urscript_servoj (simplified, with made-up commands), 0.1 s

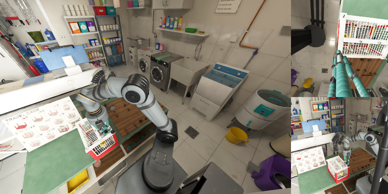R joints 58 -100 24 93 -21 75 -119, 419 111 265, 0 0 -100, 64 77 0, 23. Torso joints 846. Base. Camera 6 110 848, 59 -46 -66, -62 -78 0
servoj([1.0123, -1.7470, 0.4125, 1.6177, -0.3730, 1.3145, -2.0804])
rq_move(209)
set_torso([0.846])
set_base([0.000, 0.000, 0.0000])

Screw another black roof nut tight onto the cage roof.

servoj([1.0051, -1.7453, 0.4162, 1.6124, -0.3776, 1.3199, -2.0758])
rq_move(255)
set_base([0.000, 0.036, -0.0001])
